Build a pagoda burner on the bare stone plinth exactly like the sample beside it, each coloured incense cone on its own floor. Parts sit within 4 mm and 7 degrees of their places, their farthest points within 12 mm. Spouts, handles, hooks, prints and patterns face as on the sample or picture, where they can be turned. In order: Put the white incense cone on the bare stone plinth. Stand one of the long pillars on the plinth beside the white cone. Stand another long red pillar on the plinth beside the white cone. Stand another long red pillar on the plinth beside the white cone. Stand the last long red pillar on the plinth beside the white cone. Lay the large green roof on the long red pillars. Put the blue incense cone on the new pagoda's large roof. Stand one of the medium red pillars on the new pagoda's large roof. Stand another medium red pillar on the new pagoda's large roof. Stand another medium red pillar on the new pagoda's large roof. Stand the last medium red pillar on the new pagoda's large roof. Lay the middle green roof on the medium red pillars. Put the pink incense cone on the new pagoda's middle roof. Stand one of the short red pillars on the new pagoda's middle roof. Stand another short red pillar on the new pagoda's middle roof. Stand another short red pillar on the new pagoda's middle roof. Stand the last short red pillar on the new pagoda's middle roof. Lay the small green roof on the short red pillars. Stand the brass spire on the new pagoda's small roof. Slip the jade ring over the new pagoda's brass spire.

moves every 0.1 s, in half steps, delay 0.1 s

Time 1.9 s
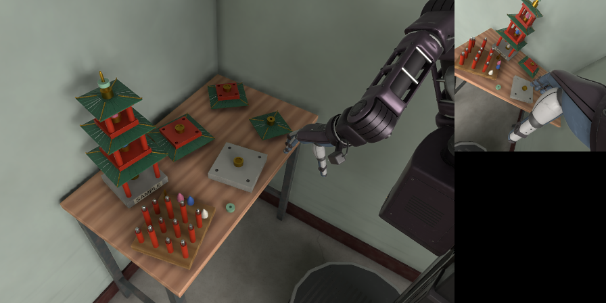C548 R543649377500600500430500571080t513490603i518589604m503590605r489590602l476588586e605582406

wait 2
Ri501500500r500491501l500498501
Rm501500500r500464495l502480506
Ri502500500m502500500r502446473l505455497
Rr502457456l506449473
Rl503468461
Rl502490471
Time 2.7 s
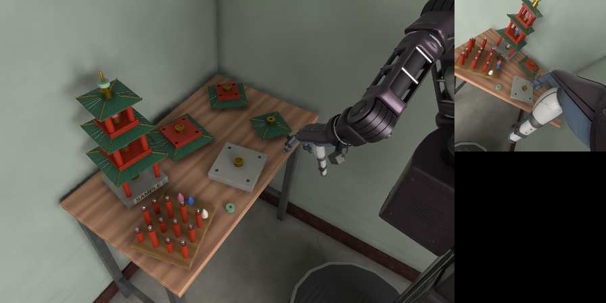C548 R543649377500600500430500571080t513490603i520589604m505590605r491536577l481543582e605582406

Rl500500486
Rr500500496l501500495
R500498500r500500498l500500498
R500490500r500500498l500500499e500490500
R500478500r500500499e500478500
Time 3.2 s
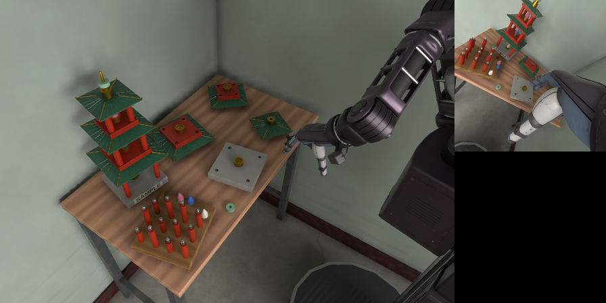C548 R543648377500600500430500571080t513489603i520589604m505590605r491533557l482533551e605582406

R499466497e498464499
R499456497e500456500
R500446500r500501499e502452501
R500442500e504452501
R500446500e502454501
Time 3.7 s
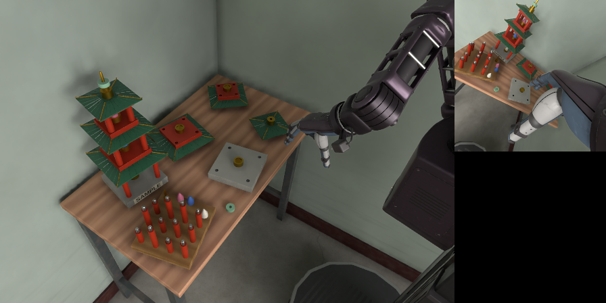C548 R543639377500600500430500571080t513489603i520589604m505590605r491533556l482533550e605573406

R501452498e500454500
R501456498e500454500
R500458500e498454499
R498456499e498454499
R498454499e500454500
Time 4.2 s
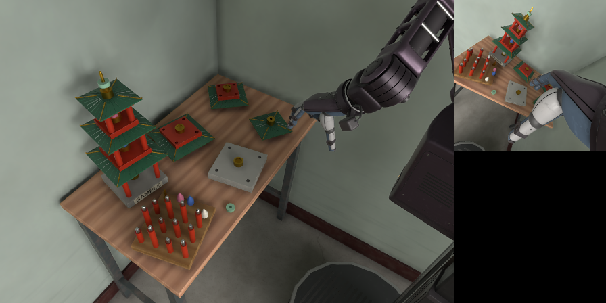C548 R543627377500600500430500571080t513489603i520589604m505590605r491534556l482533550e605562406

R501454498e500454500
R501454498e500454500
R500452500e500452500
R500452500e500452500
R500454500e500452500
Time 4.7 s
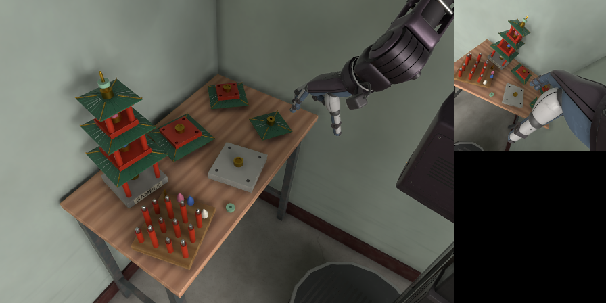C548 R543616377500600500430500571080t513489603i520589604m505590605r491534556l482533550e605551406

R500454500e500454500
R498456499e498454499
R498454499e500454500
R501458498e498454499
R501456498e500454500
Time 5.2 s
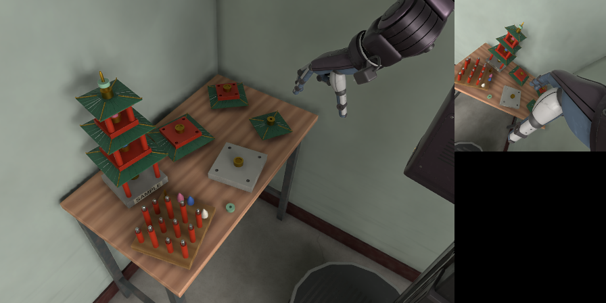C548 R543605377500600500430500571080t513489603i520589604m505590605r491534556l482533550e605539406

R500458500e498454499
R498464499e497456497
R498476499e496468499
Re498484499
R500496500
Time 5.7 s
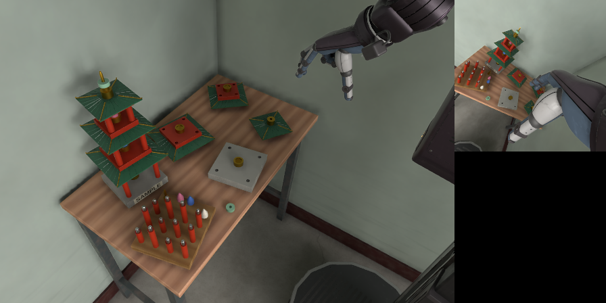C548 R543595377500600500430500571080t513489603i520589604m505590605r491534556l482533550e605529406

hold
hold
hold
hold
B503504506
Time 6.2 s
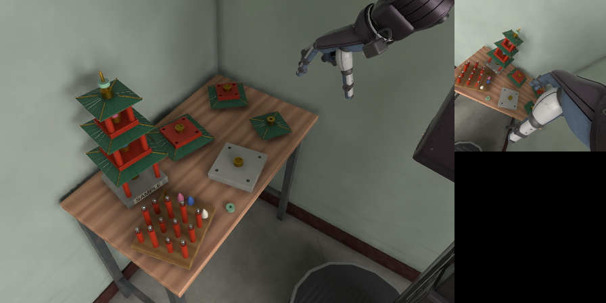C548 R543595377500600500430500571080t513489603i520589604m505590605r491534556l482533550e605528406

B509510517
B516519530
B522528543
R485504499 B528535554
B532541564
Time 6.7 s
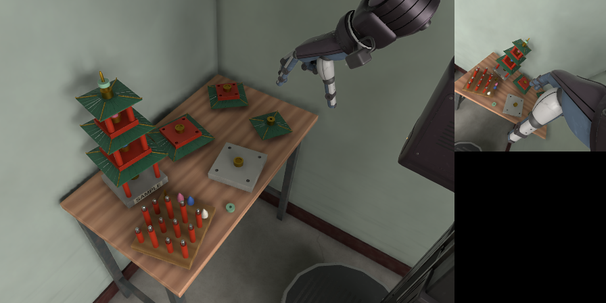C548 R530595368500600500423500564080t513489603i520589604m505590605r491534556l482533550e591528403

B535545570
B537549575
B538551578
B537551578
B537550576
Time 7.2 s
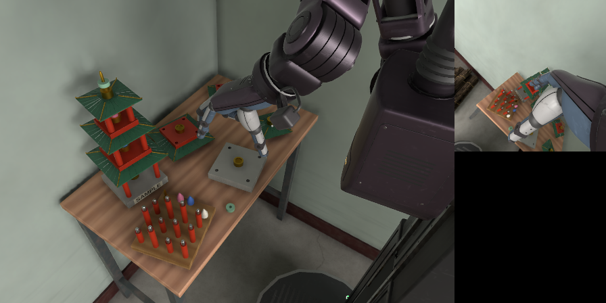C548 R498595336500600500409500541080t513489603i520589604m505590605r491534556l482533550e550528388

B535546571
B532542565
B528536557
B523529546
B517521533
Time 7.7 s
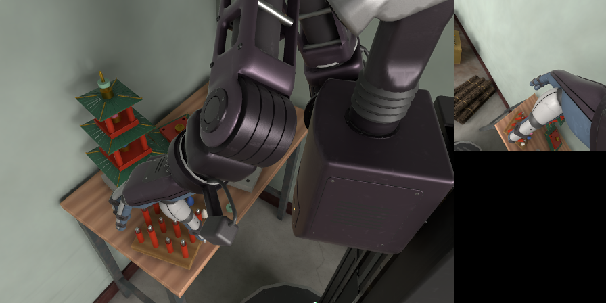C548 R478595301500600500402500519080t513489603i520589604m505590605r491534556l482533550e516528363

B510513520
hold
hold
hold
hold
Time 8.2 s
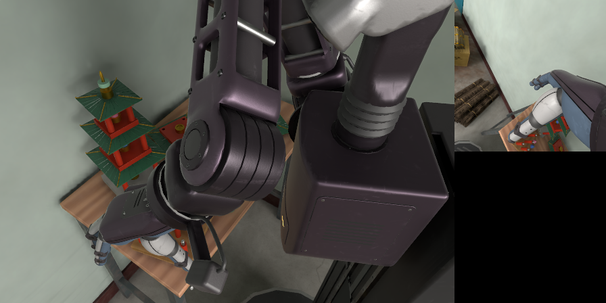C548 R477595294500600500401500514080t513489603i520589604m505590605r491534556l482533550e508528355

hold
hold
hold
hold
hold
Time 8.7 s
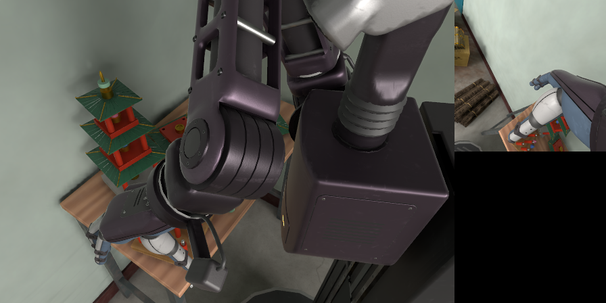C548 R476595294500600500401500514080t513489603i520589604m505590605r491534556l482533550e508528355

hold
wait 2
R503504497499500497500
R508508495495500492500
R514516490489502483500
R522522487484504475500
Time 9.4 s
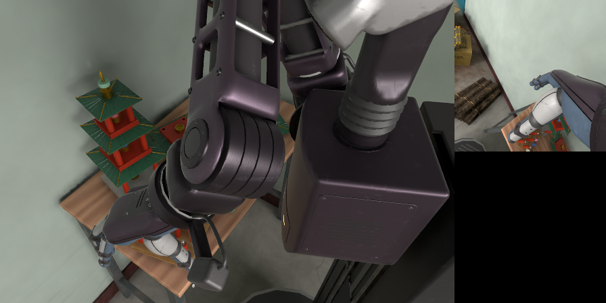C548 R477596294503600498401504514080t513489603i520589604m505590605r491534556l482533550e507529355

R532528482478504467500
R542532477471506458500
R550530473465508449500
R556524469462512440500
R563514465461516433500e437550533
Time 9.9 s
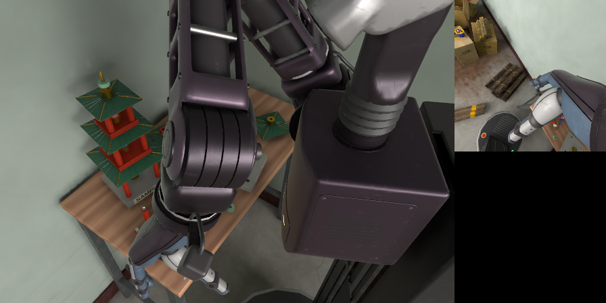C548 R488603288535590475409539514080t513489603i520589604m505590605r491534556l482533550e497534360

R567502462459522424500e434558536
R567486462458526417500
R560470464457530408500
R548454468458536400500
R528440474461538395500
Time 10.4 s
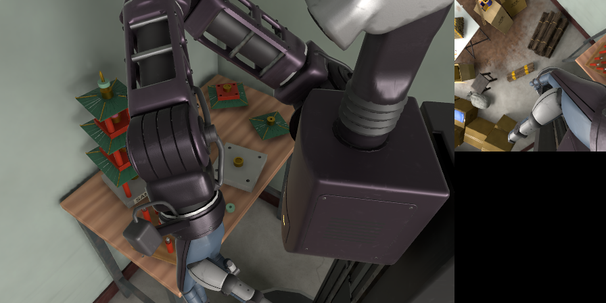C548 R505598278571537440458590505080t513489603i520589604m505590605r491534556l482533550e480549369

R507430481466542388500
R483428489471544381500
R456434499475544374500
R429446508481544370500e480648550
R405466517486542367500
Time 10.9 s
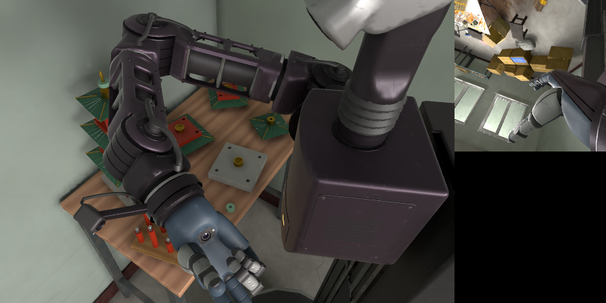C548 R500580275539458418549585480080t513489603i520589604m505590605r491534556l482533550e467580381

R386494527491542367500
R375528536493540366500
R367564545497542367500
R370600553501544373500
R377638564505546379500
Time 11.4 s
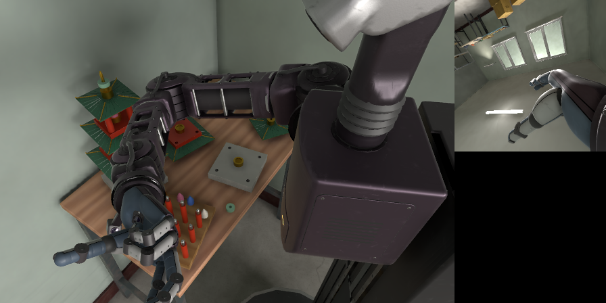C548 R468584283454459421587498451080t513489603i520589604m505590605r491534556l482533550e471616392

R397668573511548387500
R419694583518548392500e601608549
R453708589523546396500
R488714591525542401500
R520708592526538405500e612564538
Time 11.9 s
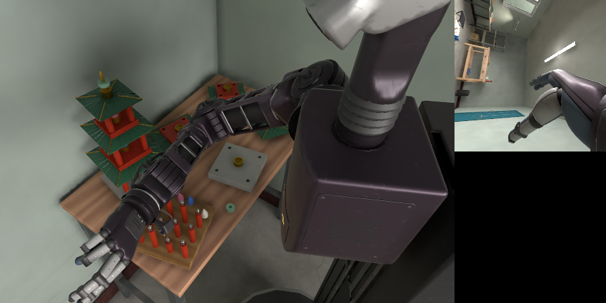C548 R447630303421532448531447421080t513489603i520589604m505590605r491534556l482533550e492644404

R547696589526534411500e609552533
R572678583527530418500e602538528
R589660579528526423500e594524528
R595634573525520430500e585514524
R598612565522516438500e575508523
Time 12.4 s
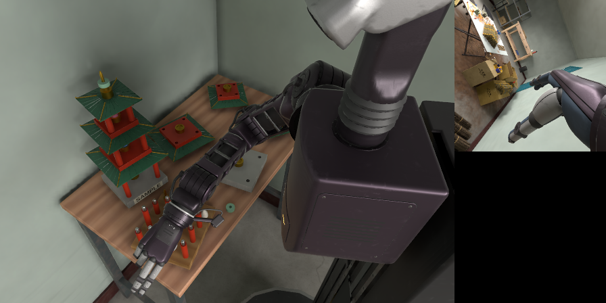C548 R462677326455587479474465410080t513489603i520589604m505590605r491534556l482533550e518655412

R597590556522514446500e565502519
R589572549519512454500e553498517
R577556540516508461500e544496514
R561540531513506471500e535496510
R546526521510504478500e523496506
